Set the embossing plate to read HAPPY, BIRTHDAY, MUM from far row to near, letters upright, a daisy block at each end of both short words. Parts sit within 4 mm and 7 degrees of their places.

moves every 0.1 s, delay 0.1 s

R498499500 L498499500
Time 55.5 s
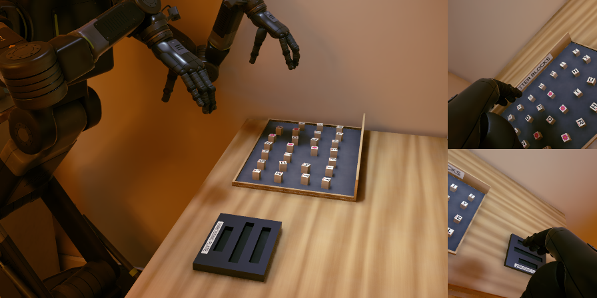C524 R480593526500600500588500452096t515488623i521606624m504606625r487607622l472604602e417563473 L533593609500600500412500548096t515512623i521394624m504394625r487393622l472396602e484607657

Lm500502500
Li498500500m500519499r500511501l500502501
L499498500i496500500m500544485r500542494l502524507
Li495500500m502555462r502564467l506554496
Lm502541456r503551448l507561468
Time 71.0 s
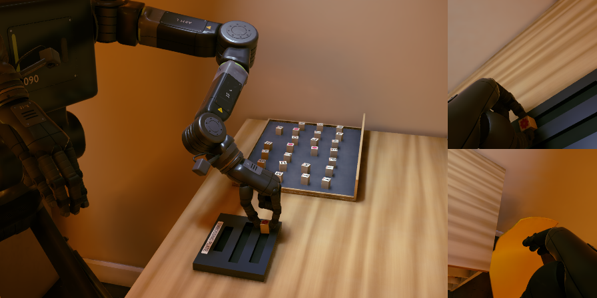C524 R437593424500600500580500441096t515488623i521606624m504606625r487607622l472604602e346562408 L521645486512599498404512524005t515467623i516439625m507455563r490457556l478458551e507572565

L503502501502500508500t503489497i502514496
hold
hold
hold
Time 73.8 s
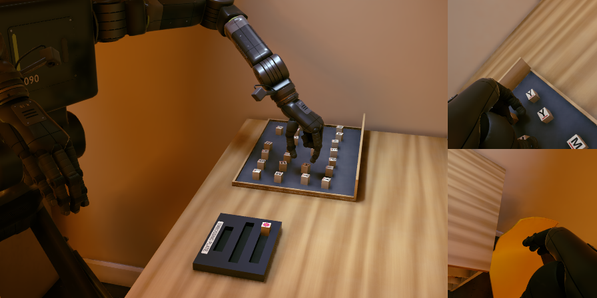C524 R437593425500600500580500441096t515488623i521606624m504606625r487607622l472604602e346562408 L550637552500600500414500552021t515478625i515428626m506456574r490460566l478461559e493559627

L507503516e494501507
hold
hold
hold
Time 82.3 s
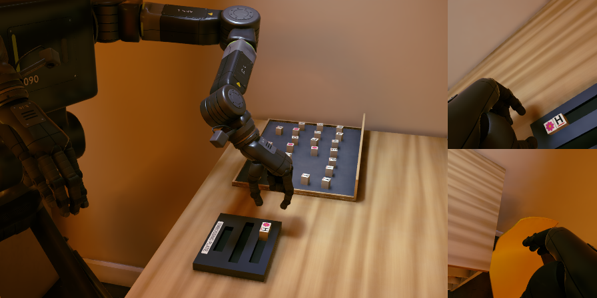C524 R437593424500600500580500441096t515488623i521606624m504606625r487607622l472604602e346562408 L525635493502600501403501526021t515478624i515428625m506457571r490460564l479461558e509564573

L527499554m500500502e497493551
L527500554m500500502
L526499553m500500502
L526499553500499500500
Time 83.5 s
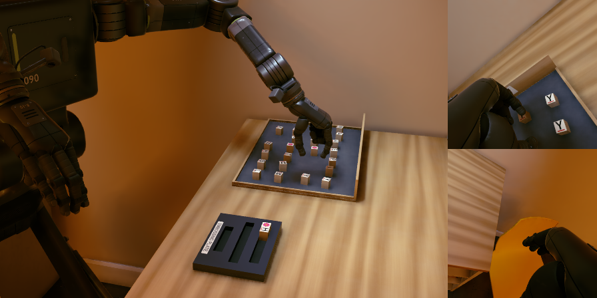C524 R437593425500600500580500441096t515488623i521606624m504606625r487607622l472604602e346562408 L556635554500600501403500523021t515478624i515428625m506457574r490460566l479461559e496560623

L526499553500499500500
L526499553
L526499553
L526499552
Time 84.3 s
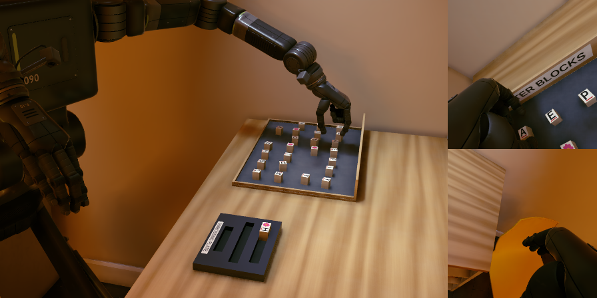C524 R437593425500600500580500441096t515488623i521606624m504606625r487607622l472604602e346562408 L576637593500600499402500522021t515478624i515428625m506457574r490460566l479461559e488560633

L507502514
hold
hold
hold
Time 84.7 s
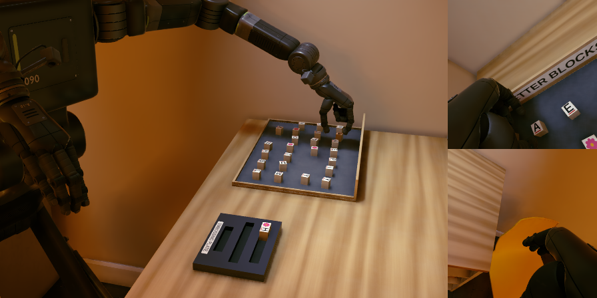C524 R437593425500600500580500441096t515488623i521606624m504606625r487607622l472604602e346562408 L579638599500600499402500522021t515478624i515428626m506457574r490460566l479461559e489560633

hold
hold
L499499498
L499499497
hold
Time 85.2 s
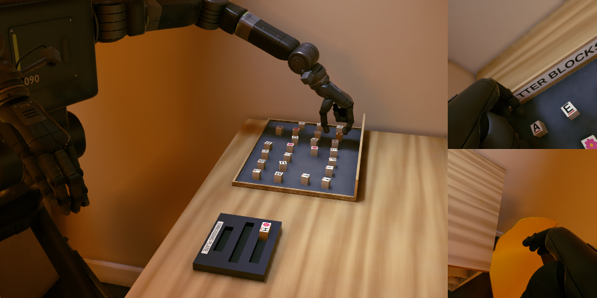C524 R437593425500600500580500441096t515488623i521606624m504606625r487607622l472604602e346562408 L579638598500600499402500522021t515478624i515428625m506457574r490460566l479461559e489560633

hold
hold
L500508500t500496500i500505500
L500517499
L499520499i500506500
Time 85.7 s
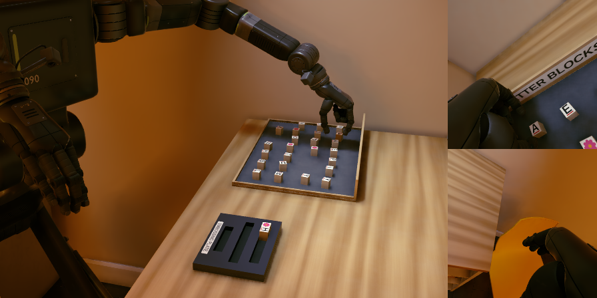C524 R437593425500600500580500441096t515488623i521606624m504606625r487607622l472604602e346562408 L579639598500600499402500522020t515478624i515429626m506457574r490460566l479461559e489560632

L500514499t500497501i500506500
L500507500t500497501i500506500
Lt500496500i500506500
L499499500t500494500i501506500
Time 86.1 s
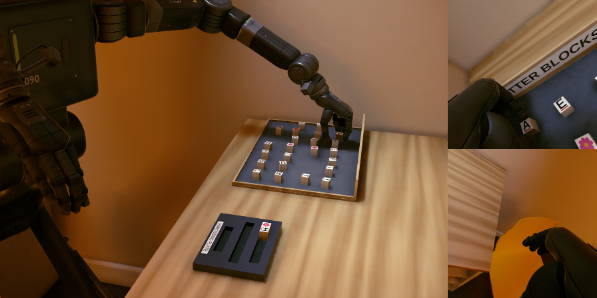C524 R437593425500600500580500441096t515488623i521606624m504606625r487607622l472604602e346562408 L579646598500600500402500522012t515473625i515436626m506457574r490460566l479461559e491562630

Lt500494500i501506500
Lt500499500i500503500
L499498499t501495498i501507498m500500499r500500499
L499495499t501489496i502512495m500500497r500500497l501500498
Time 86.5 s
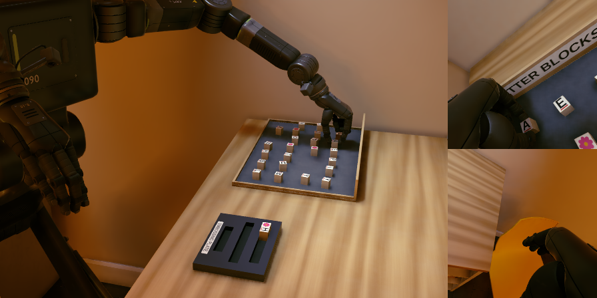C524 R437593425500600500580500441096t515488623i521606624m504606625r487607622l472604602e346562408 L579646598500600500402500522006t515470625i516440626m506457574r490460566l479461559e491562630

L499491498t502485495i503515494
L496483492i502513495m500500497r500500497l501500497
L491478483t501484495i502514495m500500497r500500497
L485475471m500500497r500500497l501500497
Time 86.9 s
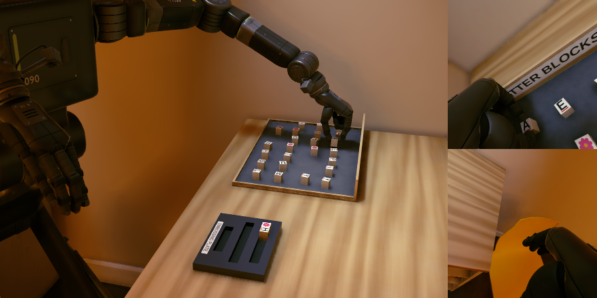C524 R437593425500600500580500441096t515488623i521606624m504606625r487607622l472604602e346562408 L578643597500600500402500522005t515469624i516442625m506457571r490460563l479461557e490561631

L481477461501501500500t501485496m500500497r500500497
L477484452
L474492447t502485496m500500497r500500497l500500498
L473497444500501500500
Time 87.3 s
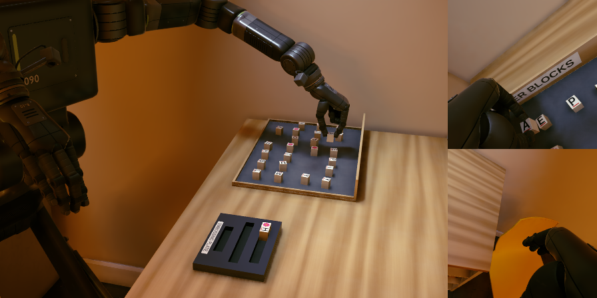C524 R437593425500600500580500441096t515488623i521606624m504606625r487607622l472604602e346562408 L572635584500600500403500522005t515469624i516442625m506456568r491460560l480461554e489559633

L472499444e514498483
L472500444m500500497r499499499l500499499
L473499445500501501500
L472500445
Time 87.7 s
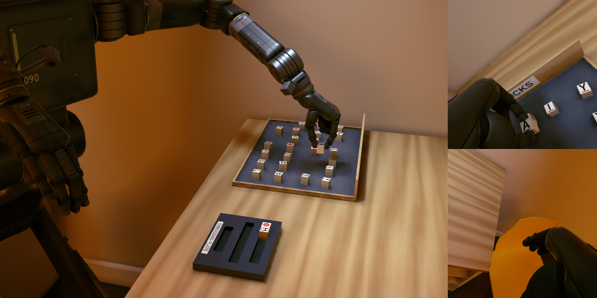C524 R437592425500600500580500441096t515488623i521606624m504606625r487607622l472604602e346562408 L562635562501600500403501523005t515469624i516442625m507456565r491460558l479461552e493559627

L472499444m500499499r500499499l500499499e519500470
L472499444500501500500e519500467
L473498444e519499463
L473499445r500498499l500499499
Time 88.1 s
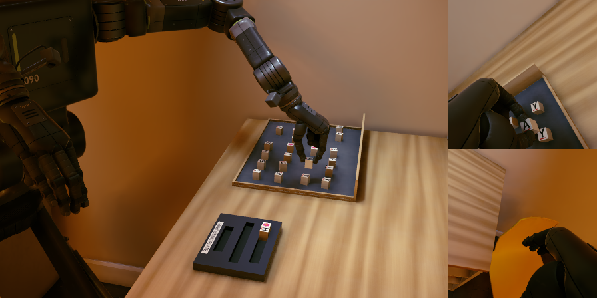C524 R437593424500600500580500441096t515488623i521606624m504606625r487607622l472604602e346562408 L551635541500600500403500524005t515469624i516442625m507456563r490459557l478459551e500559616

L473499445500501500500
L472499445
L472499445e512504453
L473499446500501500500e510501449
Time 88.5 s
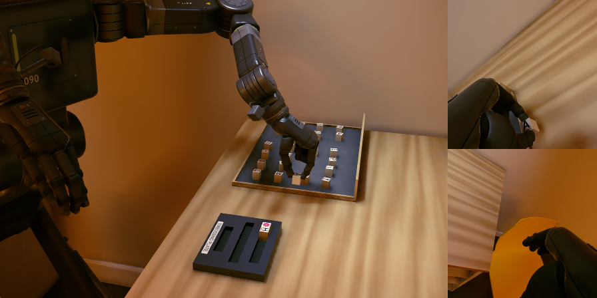C524 R437593424500600500580500441096t515488623i521606624m504606625r487607622l472604602e346562408 L541635519500600500403500525006t515469624i516442625m507455563r490458556l478458551e506561600

L473499445
L472501445499501499500
L472502446498501497500
L473504450498501493500e496510447
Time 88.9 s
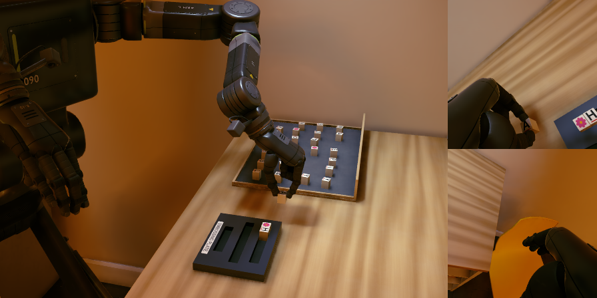C524 R437593424500600500580500441096t515488623i521606624m504606625r487607622l472604602e346562408 L530635498500600500404500526006t515469624i516442625m507455563r490457556l478458551e509562580

L474506455497501489500e494509451
L479507464496500488500e492510459
L484507474496500489500e492512468
L491503486497500493500
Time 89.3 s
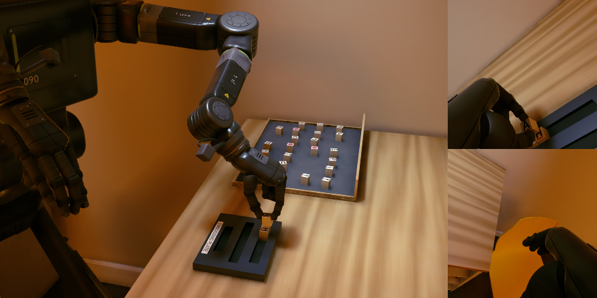C524 R436593424500600500580500441096t515488623i521606624m504606625r487607622l472604602e346562408 L521637480512599497405512527006t515469624i516442625m507455563r490457556l478458551e507566562

hold
hold
hold
hold
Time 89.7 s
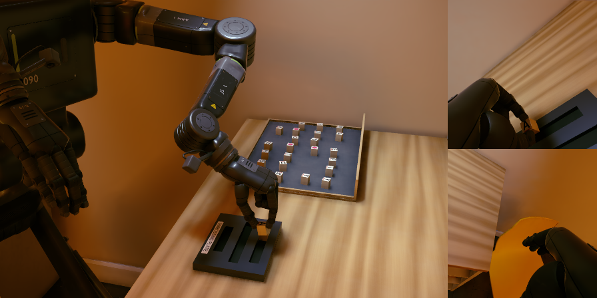C524 R436593424500600500580500441096t515488623i521606624m504606625r487607622l472604602e346562408 L519638476518598494405519527006t515469624i516442625m507455563r490457556l478458551e506568557

hold
Lt503485495
L501500503
hold
hold
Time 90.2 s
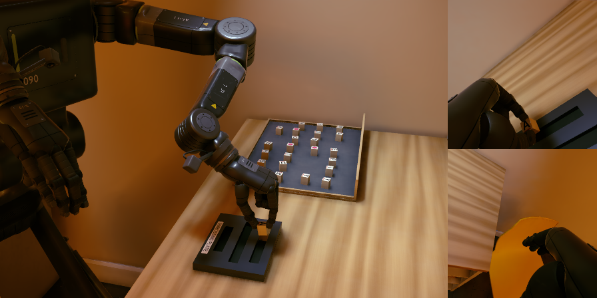C524 R436593424500600500580500441096t515488623i521606624m504606625r487607622l472604602e346562408 L519639476518598494405519527005t516469624i516442625m507455563r490457556l478458551e506568557

hold
L499505502501500498500
L499510503501500497500
L499512504501500497500
L499508504
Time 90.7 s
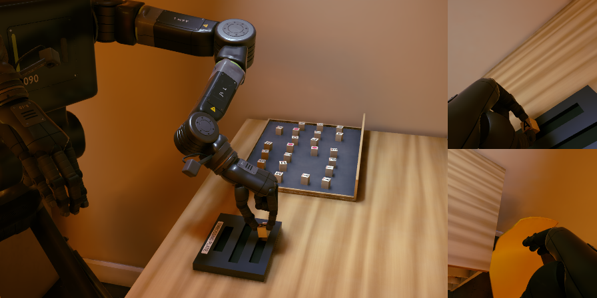C524 R436593424500600500580500441096t515488623i521606624m504606625r487607622l472604602e346562408 L519641476520598495406520527005t516469624i516442625m507455563r490457556l478458551e506569557

L498505503
L497502503
L499500502501500503500
L501501501502500506500
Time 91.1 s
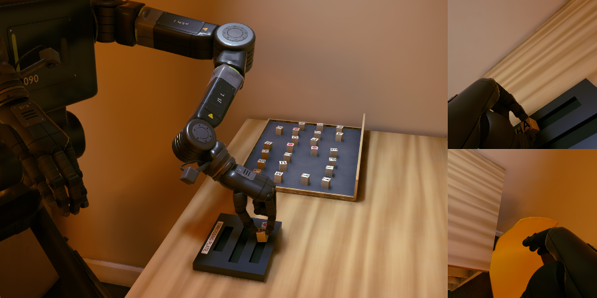C524 R437593424500600500580500441096t515488623i521606624m504606625r487607622l472604602e346562408 L519643477521598496406521527005t516469624i516442625m507455563r490457556l478458551e505571557

L504502501502500510500
L504503501503500512500
L504503501503500511500e501495501
L503503500502501508500
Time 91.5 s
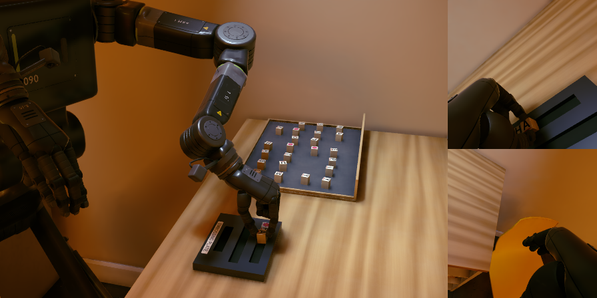C524 R437593424500600500580500441096t515488623i521606624m504606625r487607622l472604602e346562408 L519645477510600499404510527005t516469624i516441626m507455563r490457556l478458551e506571558

hold
hold
hold
L500500502t500493498i501507498
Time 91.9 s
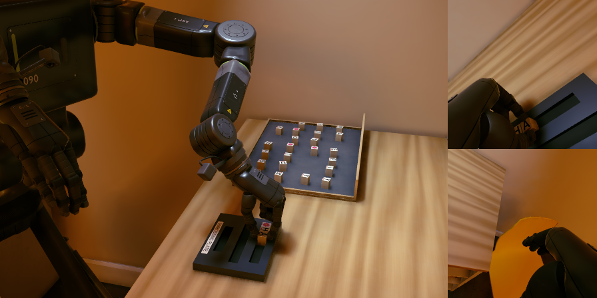C524 R436593424500600500580500441096t515488623i521606624m504606625r487607622l472604602e346562408 L520646477503600501404502528005t516469624i516441626m507455563r490457556l478458551e506570558

Lt499500500i500501500
Lt500501500i500499500
L499500502t500502500i500498500
L498498502t500502500
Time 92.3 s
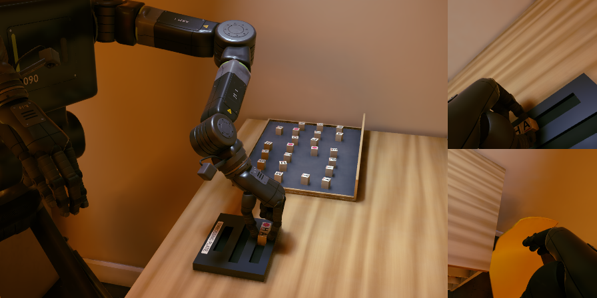C524 R436593424500600500580500441096t515488623i521606624m504606625r487607622l472604602e346562408 L520646477503600501404503528008t516470624i516440626m507455563r490457556l478458551e506570558

L498495502t500503500i499498500
L498489502t500509500i499489499m500501504r500500503l500501503
L499482503i500488499r500501504
L503479509500499500500t500505500i500492499m500501508r500502507l501502506
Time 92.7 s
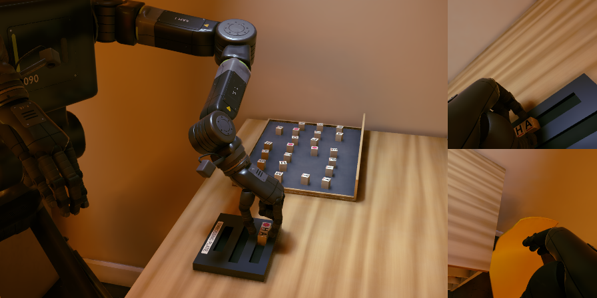C524 R437593424500600500581500441096t515488623i521606624m504606625r487607622l472604602e346562408 L519643478503600501404502528016t516476624i515433625m507456565r490458557l478459552e506569558

L510479517t499501500i500498500l500501503
L517482529500498501500m500500506r500500504e507485530
L522484539r500500502l500500502
L527490548500498501500r500500502
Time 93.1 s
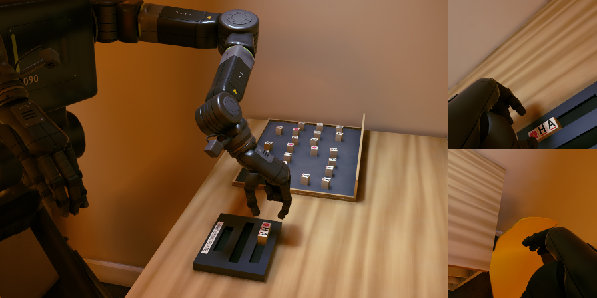C524 R436593424500600500580500441096t515488623i521606624m504606625r487607622l472604602e346562408 L524636485502600501404502526021t515479624i515428625m507457572r490459564l478460556e508565565

L530495553m500500501
L532498556500498500500r500500502l500500502e499493552
L532499557500498500500
L531499556500498500500
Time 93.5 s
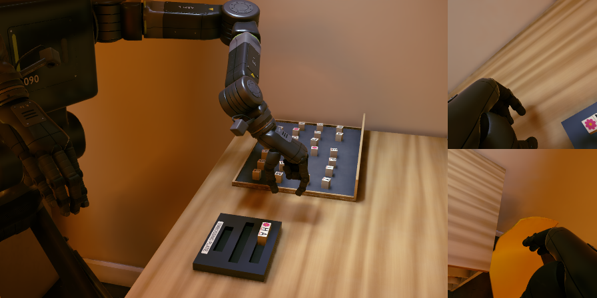C524 R437593424500600500580500441096t515488623i521606624m504606625r487607622l472604602e346562408 L535634505502600501403502524021t515479624i515428625m507457574r490459566l478460559e509562584

L531499556500498501500l501501501
L531499556e488495544
L532499556500498500500
L531499555500498500500
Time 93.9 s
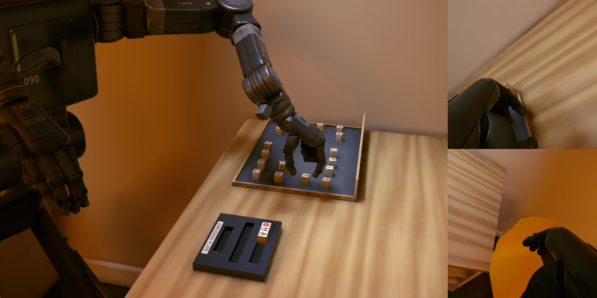C524 R437593424500600500581500441096t515488623i521606624m504606625r487607622l472604602e346562408 L548634527501600501402501522021t515479624i515428625m507457574r490459566l479461560e506560603

L531499555500498500500
L531499555499498500500
L531500554499498500500e486497526
L529504552500498500500
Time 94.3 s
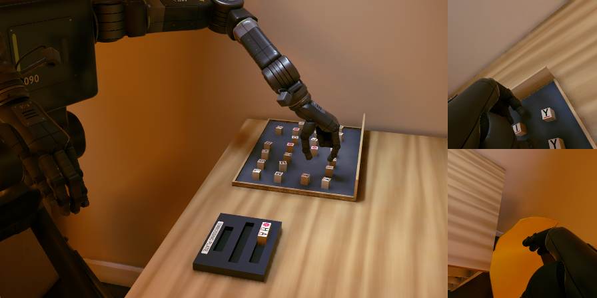C524 R437593424500600500580500441096t515488623i521606624m504606625r487607622l472604602e346562408 L560634548501600500402501520021t515479624i515428625m507457574r490459566l479461560e500560617

L527508547500498500500
L521510538
L516507528500499500500
L508502514
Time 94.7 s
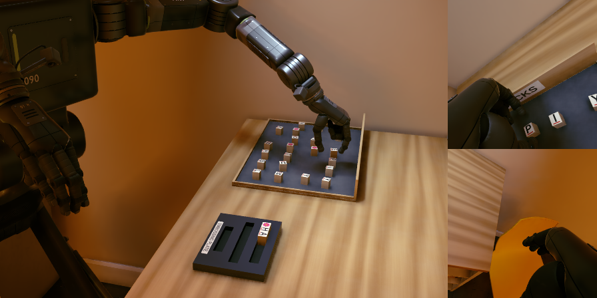C524 R437593425500600500580500441096t515488623i521606624m504606625r487607622l472604602e346562408 L570638565500600500402500518021t515479624i515428625m507457574r490459566l479461560e496560623

hold
hold
L499499499
hold
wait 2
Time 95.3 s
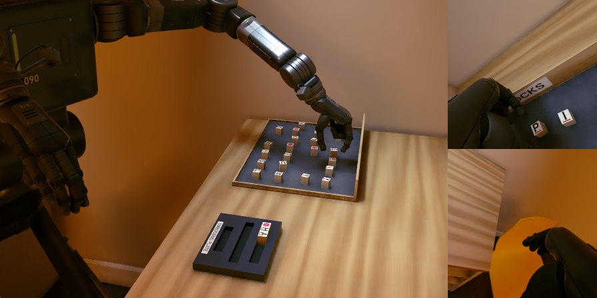C524 R437593425500600500580500441096t515488623i521606624m504606625r487607622l472604602e346562408 L571638568500600500401500517021t515479624i515428625m507457574r490459566l479461560e495560624

L499499498
hold
hold
hold
L499508500t500498500i500502500
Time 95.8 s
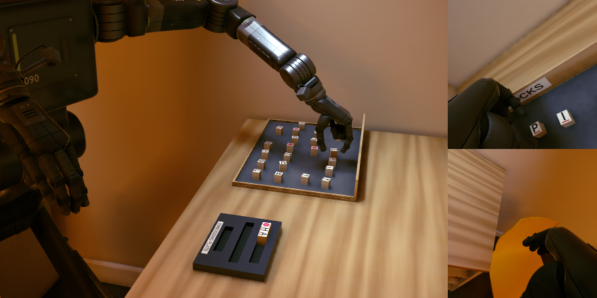C524 R437593425500600500580500441096t515488623i521606624m504606625r487607622l472604602e346562408 L571638567500600500401500517021t515479624i515428625m507457574r490459566l479461560e496560624

L499517500t500495500i500504500
L499520500i500504500
L500515500t500496500i500504500
L500508499t500496500i500504500
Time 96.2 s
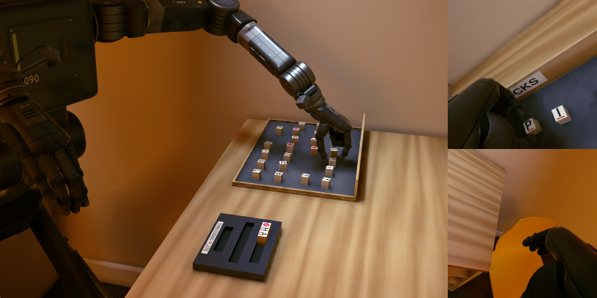C524 R437593425500600500580500441096t515488623i521606624m504606625r487607622l472604602e346562408 L571644567500600500401500517015t515474624i515432625m507457574r490459566l479461560e496562622

Li500504500
Lt500496500i500504500
Lt500496500i500504500
Li500504500
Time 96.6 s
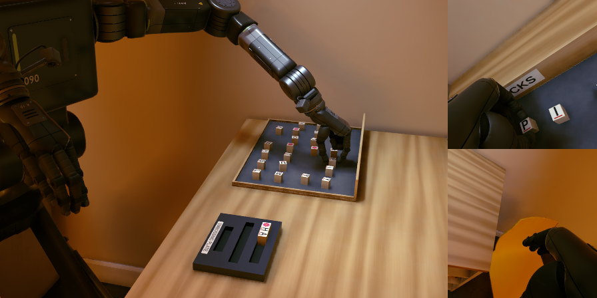C524 R437593425500600500580500441096t515488623i521606624m504606625r487607622l472604602e346562408 L571646567500600500401500517009t515470624i515436625m507457574r490459566l479461560e497563621

Lt500496500i500505500
L499495500t500499500i500502500
L498490499t500493498i501507498m500500499r500500498l500499498
L495483493t501488496i502512496m500500497r500500497l500500497
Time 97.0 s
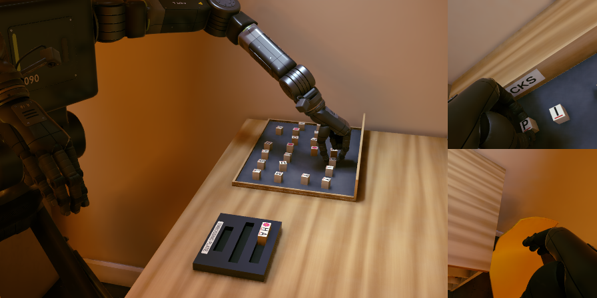C524 R437593425500600500580500441096t515488623i521606624m504606625r487607622l472604602e346562408 L571645567500600500401500517006t515469625i515438626m507457574r490459566l479461560e497562622

L491478484500501500500t501486495i502513495l501500497
L485475472t501485495i502514495m500500497r500500497l501500497e503491496
L479478464500502500500m500500497r500500497
L474485455m500500497l500500498
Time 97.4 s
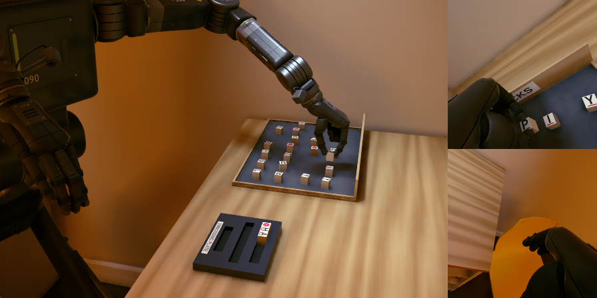C524 R437593425500600500580500441096t515488623i521606624m504606625r487607622l472604602e346562408 L567637560500600500402500518004t515467624i516440625m507457570r491459563l479461556e496560622

L471493450500502500500t502486496m500500497r499500497l500500498
L470498447
L471499447500502500500m500500497r500500497l500499498e515500470
L471499448e515498467
